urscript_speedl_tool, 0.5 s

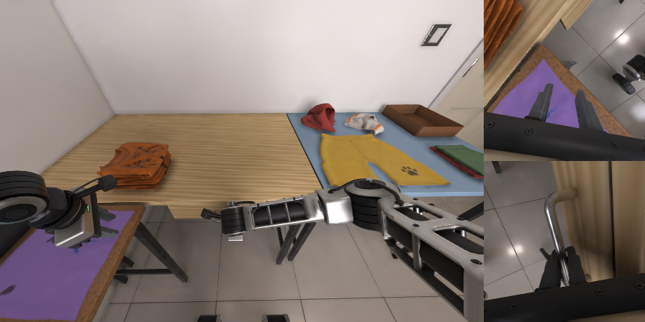R -21 546 288, -1 89 46, -2 -46 89, 12. L -339 401 198, 0 96 27, 52 23 -82, 36. Base. Head 0 42. Camera 1262, 0 67 74, 100 0 0

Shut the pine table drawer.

speedl(in_tool([0.000, 0.005, 0.003, -0.01, 0.00, 0.00]), a=5) # right
rq_move(193) # right
speedl(in_tool([0.000, 0.000, 0.000, 0.00, 0.00, 0.00]), a=5) # left
rq_move(171) # left
set_base([0.000, 0.000, 0.000])
set_head([0.00, 0.00])
